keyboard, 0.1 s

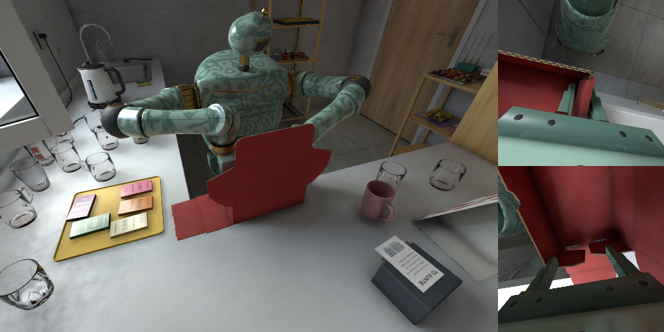R -72 481 536, -1 100 -1, 36 0 -93, 89. L 123 544 652, -14 93 33, 93 1 37, 22. Base. Camera 1369, 0 61 79, 100 1 0

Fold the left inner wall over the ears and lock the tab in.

R> a1 r8 s1 q1 L> r3 k1 e1
